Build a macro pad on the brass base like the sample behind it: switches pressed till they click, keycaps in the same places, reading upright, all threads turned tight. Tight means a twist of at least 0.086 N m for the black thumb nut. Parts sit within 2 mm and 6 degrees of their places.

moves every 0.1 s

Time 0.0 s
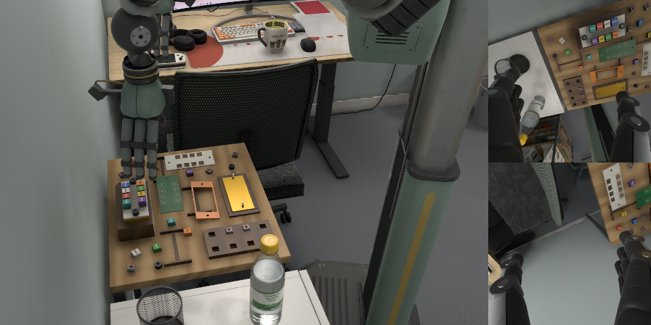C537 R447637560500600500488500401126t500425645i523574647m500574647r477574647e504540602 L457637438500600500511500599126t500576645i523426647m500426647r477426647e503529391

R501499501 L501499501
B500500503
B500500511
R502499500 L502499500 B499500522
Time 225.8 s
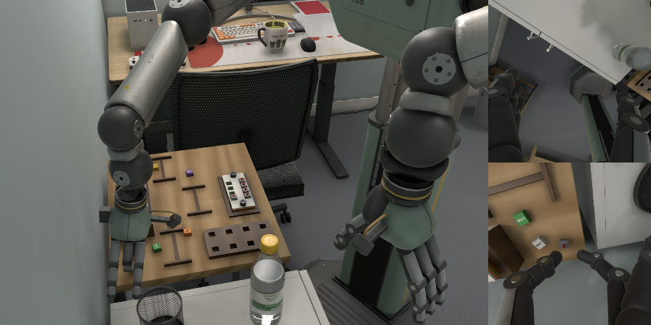C537 R444694420486599499508500400020t500481645i523599632m500518647r477602629e473592486 L551637364500600501434500575126t500576645i523426647m500426647r477426647e616528366

hold
hold
hold
R499506505500504500500
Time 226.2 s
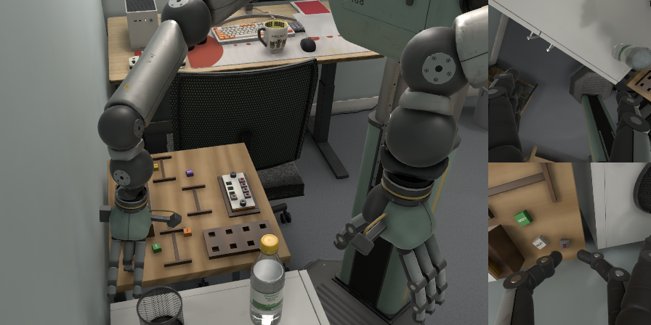C537 R444694420486599499507500400020t500481645i523599632m500518647r477602629e473592486 L551637364500600501434500575126t500576645i523426647m500426647r477426647e616528366

R497513508501507500500
R497516507500506500500
R499514504
R500510503
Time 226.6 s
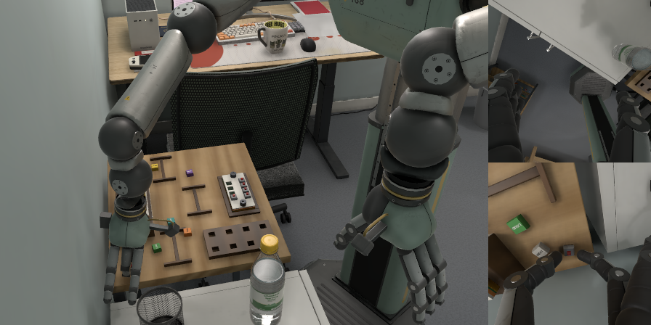C537 R443701422486599500500500400020t500481645i523599632m500518647r477602629e475596484 L551637364500600501434500575126t500576645i523426647m500426647r477426647e616528366

R501505503
R501502502
hold
R501499502500500500500
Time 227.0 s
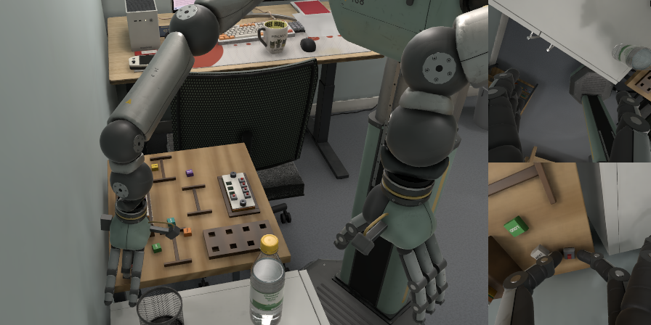C537 R443702422486599500501500400020t500480645i523599632m500518647r477602629e477597483 L551637364500600501434500575126t500576645i523426647m500426647r477426647e616528366

hold
Rt500501500i500503497m500498500
Rt500504500m500495500
R502499502
Rt500504500m500495500
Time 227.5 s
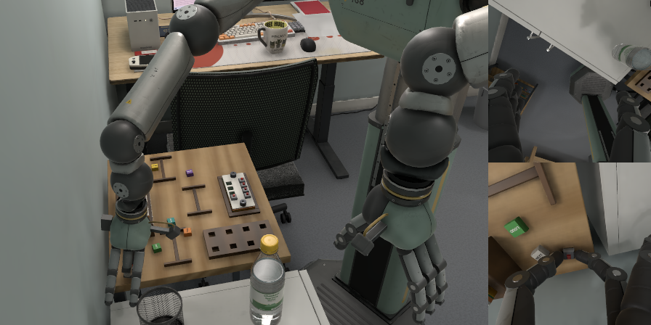C537 R443702422486599500501500400014t500483645i523599633m500514647r477602629e477597483 L551637364500600501434500575126t500576645i523426647m500426647r477426647e616528366

Rt500504500m500495500
Rt500502499i500503497m500495498r500499501
Rt500504498i500500499m500491496r500494505
Ri500497502
Rt500506498i500496503m500491497r500494505
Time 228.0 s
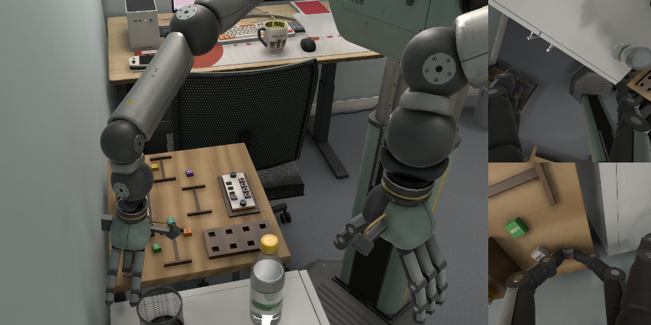C537 R443702422486599500501500400011t500484645i523595635m500512646r477598633e476597484 L551637364500600501434500575126t500576645i523426647m500426647r477426647e616528366

Ri500498502m500492497r500494505
Rr500494505
Ri500501499r500494504
Rr500497502
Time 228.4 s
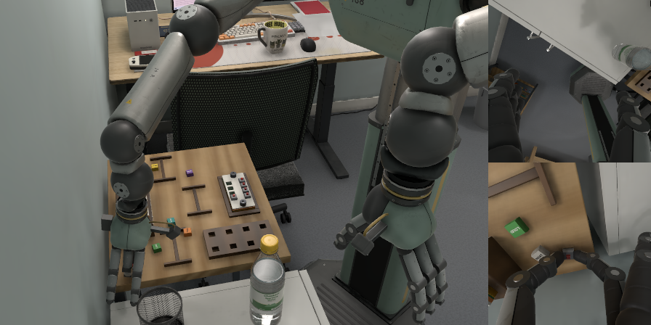C537 R443702422486599500501500400011t500484645i523592638m500512646r477592638e476597484 L551637364500600501434500575126t500576645i523426647m500426647r477426647e616528366

R501498502i500498501
R501490502i500496502r500497501
R502482504
R511483513500499500500i500495503r500496502
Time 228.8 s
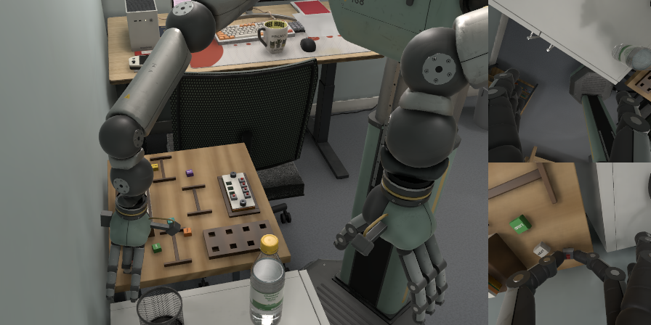C537 R443698422486599500501500400011t500484645i523588640m500512646r477588640e474595486 L551637364500600501434500575126t500576645i523426647m500426647r477426647e616528366

R520488524500495500500i500495503r500494503e476494531
R524493528500480500500e476494537
R524496530500465500500
R529498533501461499500
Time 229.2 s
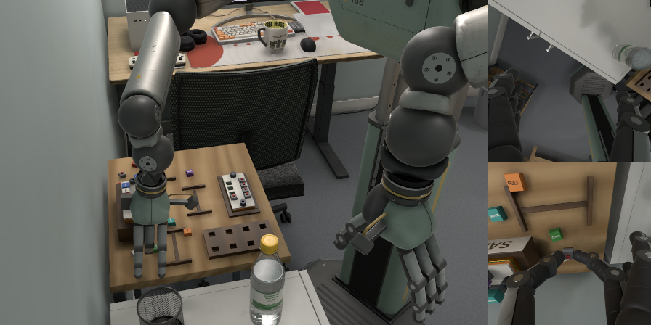C537 R452694432486599496529500404011t500484645i523584642m500512646r477582643e463592503 L551637364500600501434500575126t500576645i523426647m500426647r477426647e616528366

R533498537501463499500
R535498539500465499500
R536498541500465499500
R536498540500465499500
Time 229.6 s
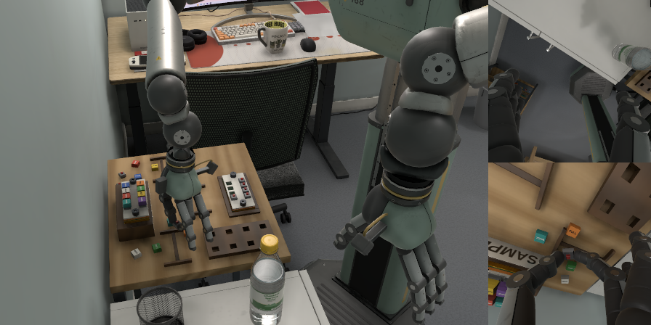C537 R467693449490599490574500433011t500484645i523584643m500512646r477582643e457590521 L551637364500600501434500575126t500576645i523426647m500426647r477426647e616528366

R536498540500465500500e494491531
R535498540500465500500
R535498539500465499500
R535498539501465499500
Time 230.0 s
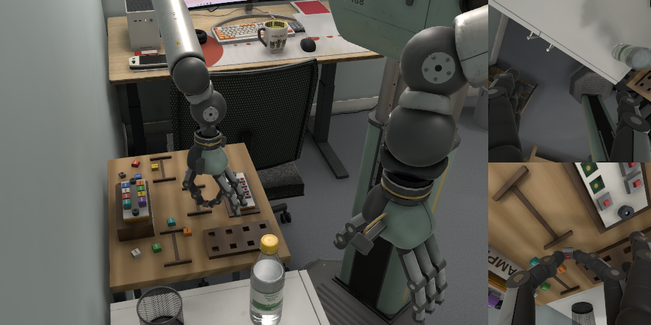C537 R482693466497599486598500480011t500484645i523584643m500512646r477582643e455587536 L551637364500600501434500575126t500576645i523426647m500426647r477426647e616528366

R534498538501466500500
R529498532500471500500
R522499525500478499500
R512499514500488500500
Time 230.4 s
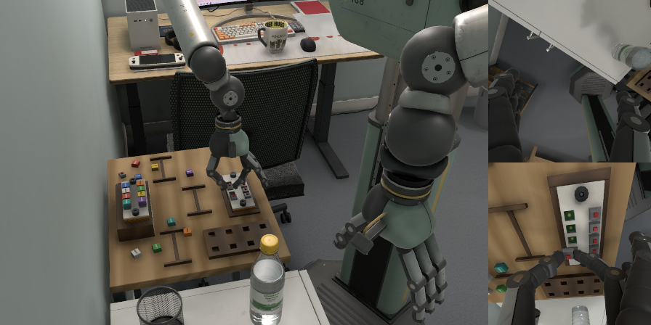C537 R495692480503599486597500522011t500484645i523584643m500512646r477582643e455586545 L551637364500600501434500575126t500576645i523426647m500426647r477426647e616528366

hold
R501500501
R500500500500500499500
hold
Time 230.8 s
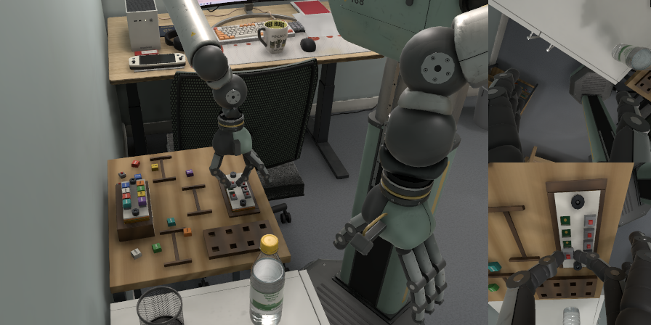C537 R496692481504599486597500526011t500484645i523584643m500512646r477582643e456586546 L551637364500600501434500575126t500576645i523426647m500426647r477426647e616528366

R501499501500500500500
R501501501
R500507500
R499514499
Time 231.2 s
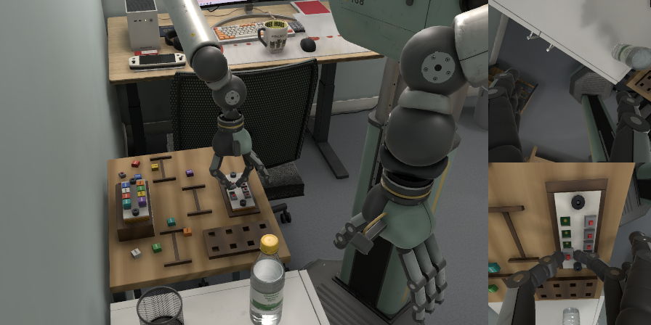C537 R496693481504599486596500526011t500484645i523584643m500512646r477582643e456587546 L551637364500600501434500575126t500576645i523426647m500426647r477426647e616528366

R499513500e501504493
R500508501500500501500e500502494
hold
hold
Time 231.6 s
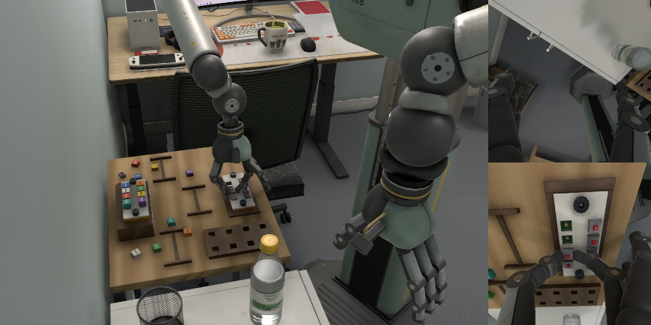C537 R495697480503599487596500526010t500484645i523584643m500512646r477582643e456588545 L551637364500600501434500575126t500576645i523426647m500426647r477426647e616528366

Ri500499500m500494498
hold
Rt500505499m500495499
Rt500502500i500501500m500498500
Rt500499500m500501500
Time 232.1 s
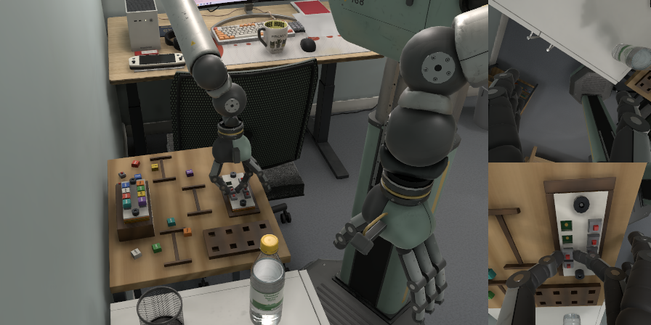C537 R495697480503599487596501526011t500483645i523583643m500512646r477582643e456588545 L551637364500600501434500575126t500576645i523426647m500426647r477426647e616528366

hold
Rt500499499
Rm500502500
Rt500498499m500504500
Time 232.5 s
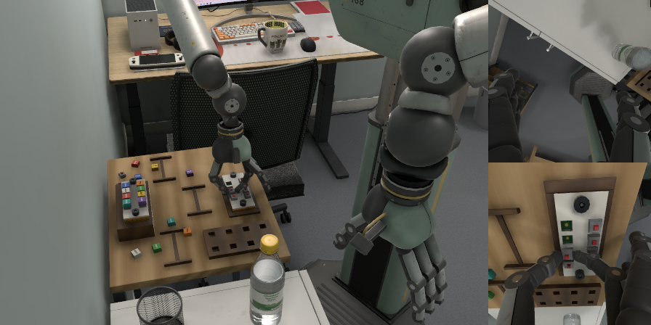C537 R495697480503599487596501526013t500481645i523584643m500512645r477582643e456588544 L551637364500600501434500575126t500576645i523426647m500426647r477426647e616528366

Rt500498500m500504501
Rt500498500m500504501
Rt500499500m500504501
Rt500501500
Rt500501500m500504501
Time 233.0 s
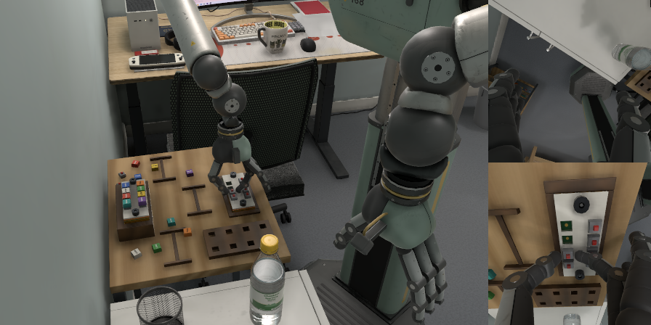C537 R495697480503599487597500526017t500480645i523584643m500515645r477582643e456589545 L551637364500600501434500575126t500576645i523426647m500426647r477426647e616528366

Rm500504502
R501499501
R501491501
R498483501
R486483504501499500500i500506496m500501500r500507496
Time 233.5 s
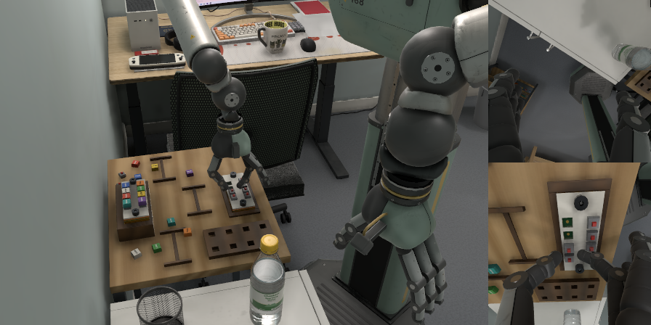C537 R494693481503599487596500527020t500481645i523584643m500518647r477582643e456587545 L551637364500600501434500575126t500576645i523426647m500426647r477426647e616528366

R474489508502496500500i500512492r500513492
R469495509506482503500i500513492r500516490
R468499509512468506500i500512491r500513491
R462500509513465507500i500508493r500508494
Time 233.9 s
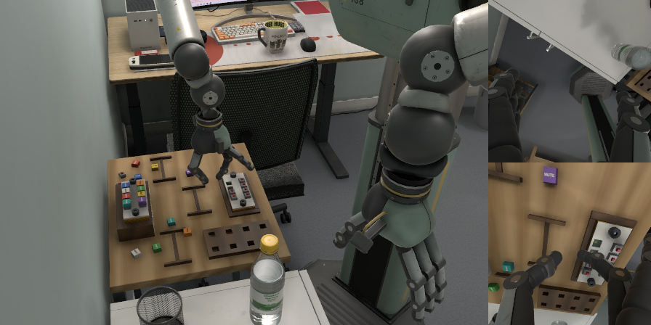C537 R480691485500600499583501556020t500481645i523598633m500518647r477598633e454582545 L551637364500600500434500575126t500576645i523426647m500426647r477426647e616528366

R456500511511467508500i500506495r500505496e496487482
R454501514509468509500
R453501515508468511500
R453502517507468512500
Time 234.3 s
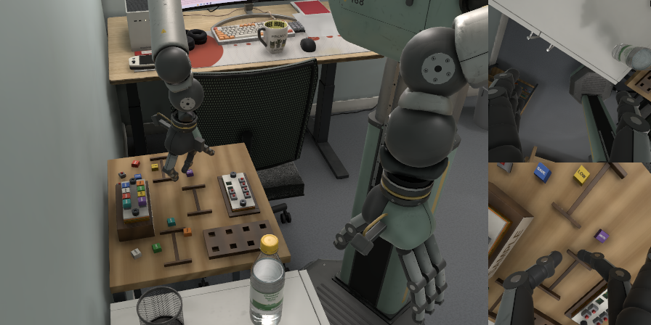C537 R459692490484598508547500588020t500481645i523602629m500518647r477602629e453577541 L551637364500600501434500575126t500576645i523426647m500426647r477426647e616528366

R454501516506468512500
R454501515504468512500
R454502515502468513500e505500533
R454503516500468513500
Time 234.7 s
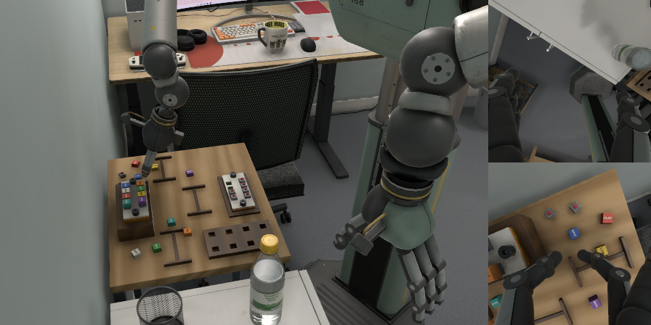C537 R439693496464593501502500600020t500481645i523602629m500518647r477602630e454575550 L551637364500600501434500575126t500576645i523426647m500426647r477426647e616528366

R456502516499469512500
R462500514498473511500t500499500e513500541
R471500511497480509500e513504535
R484500506498489505500e508504520
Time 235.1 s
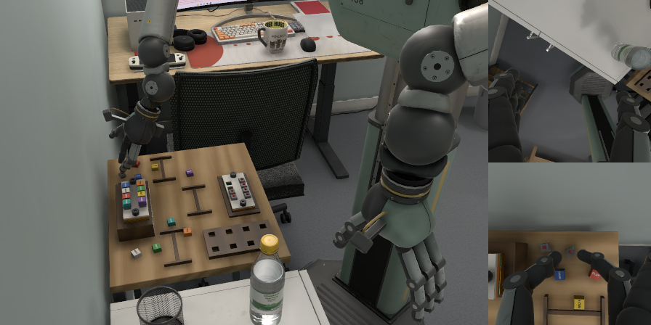C537 R423694502454587485467499595021t500480645i523602629m500518647r477602630e459575567 L551637365500600501434500575126t500576645i523426647m500426647r477426647e616528366

R495499501499496502500
hold
hold
hold
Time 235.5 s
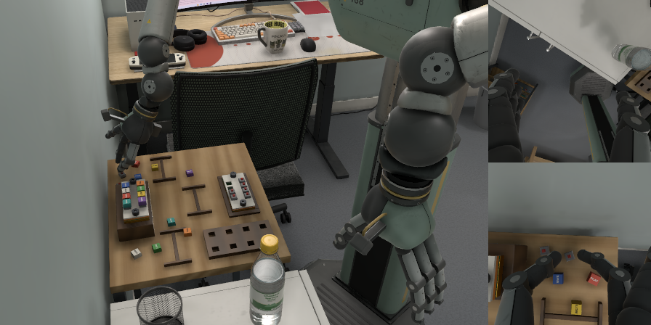C537 R422694501453587483466500594021t500480645i523602629m500518647r477602630e460575569 L551637364500600501434500575126t500576645i523426647m500426647r477426647e616528366

R502499501
R502499501
R502499500
hold
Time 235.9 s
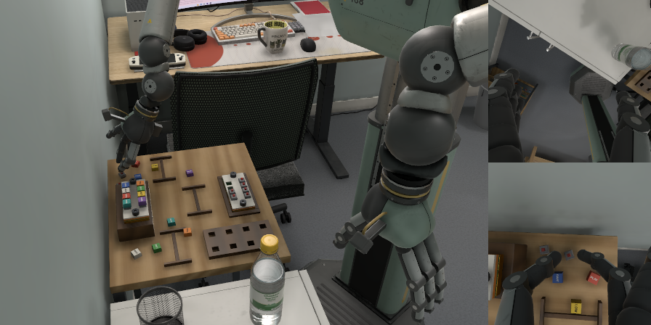C537 R423694501453587483466500594021t500480645i523602629m500518647r477602630e460575569 L551637364500600501434500575126t500576645i523426647m500426647r477426647e616528366

hold
hold
hold
R502507501500497500500t500498500m500503500
R502514501500495501500e502512500
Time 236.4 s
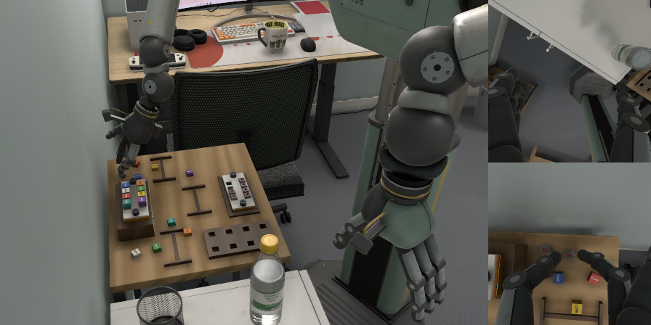C537 R423695501454587482464500593022t500479645i523602629m500519647r477602630e460576569 L551637364500600501434500575126t500576645i523426647m500426647r477426647e616528366

R501516501
R501514501500499500500m500501500
R501510499
R501506500
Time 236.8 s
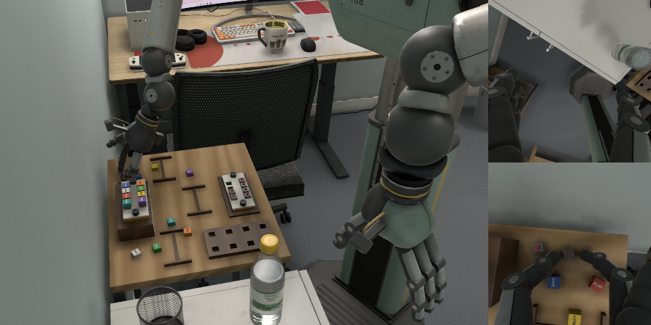C537 R423701501454587481461500592025t500478644i523602629m500521647r477602630e460580567 L551637364500600501434500575126t500576645i523426647m500426647r477426647e616528366

hold
R501502501500500500500t500498501
hold
hold
R502499501t500502501m500496500
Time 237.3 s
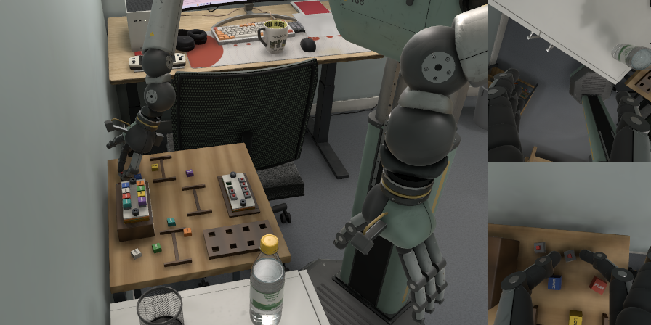C537 R423701501454586480461500592025t500479644i523602629m500521647r477602630e460580567 L551637364500600501434500575126t500576645i523426647m500426647r477426647e616528366

R502497502t500503501m500495500
Rt500504500m500495500
Rt500505500m500495500
Rt500505500m500495500
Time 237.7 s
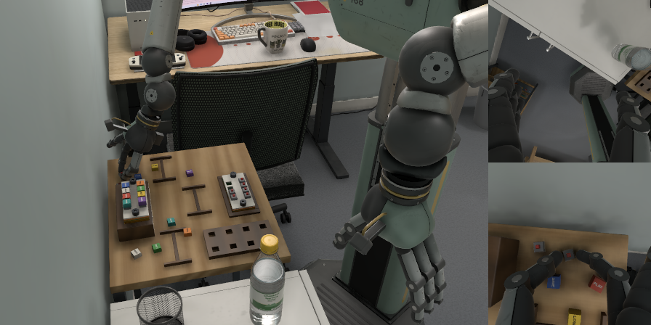C537 R423701501454587481461500592016t500482645i523602629m500516647r477602630e460580568 L550637364500600501434500575126t500576645i523426647m500426647r477426647e616528366

Rt500505500m500495500
Rt500505500m500495500
Rt500502499m500496498
Rt500504498i500496503m500492497r500497502
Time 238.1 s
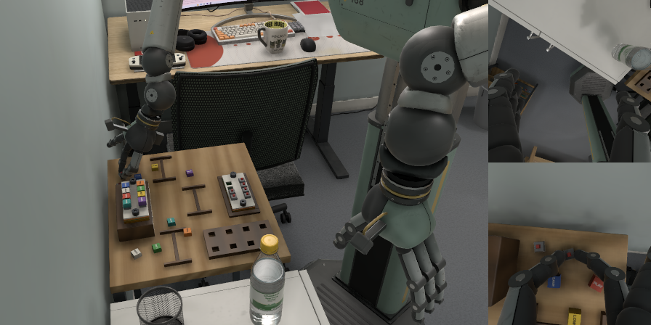C537 R423701501454587481461500592011t500485645i523602629m500513647r477602630e460580568 L551637364500600501434500575126t500576645i523426647m500426647r477426647e616528366

Ri500494505m500492496r500494505
Rt500506498i500494505m500491497r500494505
R501499500i500494505m500492497r500494505
Ri500494505r500494505
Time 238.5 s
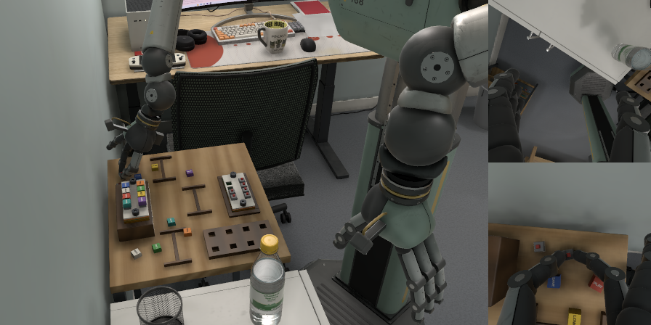C537 R423701501454587481461500592009t500485645i523596635m500512646r477596635e460580568 L551637364500600501434500575126t500576645i523426647m500426647r477426647e616528366

Rt500506498i500493505m500492497r500494504
R500499500i500496503r500497502
Rr500498501
R500499499i500498501r500497502
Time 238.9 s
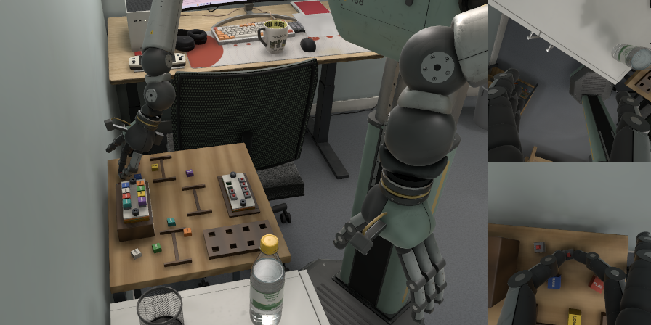C537 R423701501454587481461500592009t500485645i523591639m500512646r477591638e460580568 L551637364500600501434500575126t500576645i523426647m500426647r477426647e616528366

Ri500499500r500496502
hold
R501499501i500497501r500497502
R501494501i500495503r500495503
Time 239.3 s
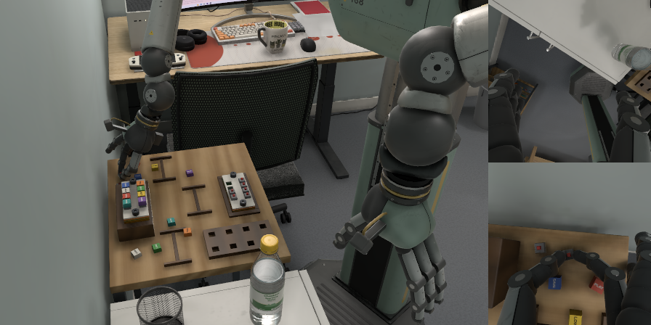C537 R423701501454587481461500592009t500485645i523589640m500512646r477588640e460580567 L551637364500600501434500575126t500576645i523426647m500426647r477426647e616528366

R501486501i500494503
R508480498500505500500r500498501
R522479495500513500500
R531482492500519500500r500499500
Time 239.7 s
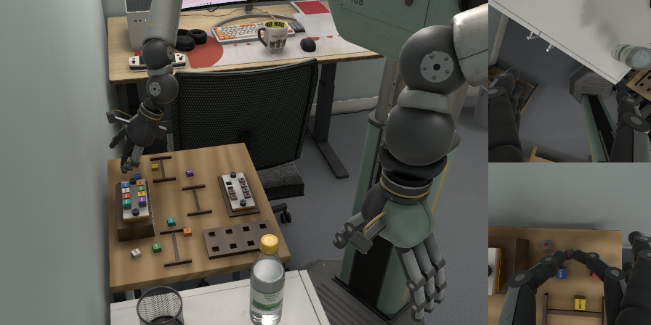C537 R427694500452587485470500595009t500485645i523583643m500512646r477584642e460578569 L551637364500600501434500575126t500576645i523426647m500426647r477426647e616528366

R533486491500522500500
R533490491501524500500
R533492491501525500500
R532493491501525500500
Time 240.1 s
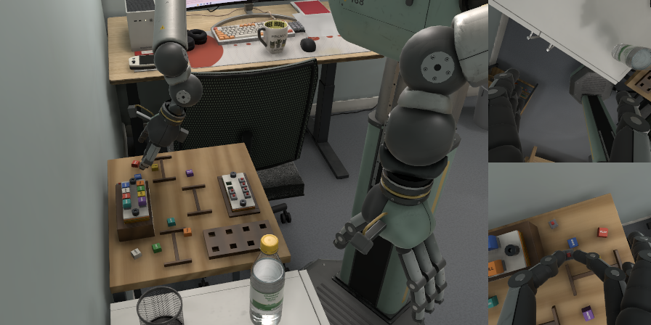C537 R441689497450587501503500600009t500485645i523582643m500512646r477583643e456583556 L551637364500600501434500575126t500576645i523426647m500426647r477426647e616528366

R533495492501525500500e494517441
R534495491500526500500e494496424
R536496490501529500500e496475408
R537496489501533501500e505473408
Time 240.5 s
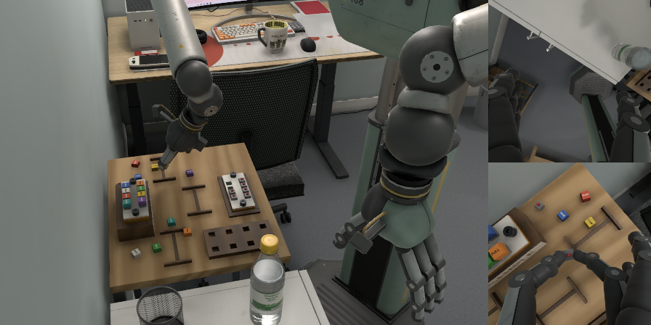C537 R456687493455587519540501592009t500485645i523582643m500512646r477583643e454581526 L551637364500600500434500575126t500576645i523426647m500426647r477426647e616528366

R542498489501536501500e513482423
R549501489501540500500e519490434
R552504488501541500500e522492442
R553508487501540499500e522494452
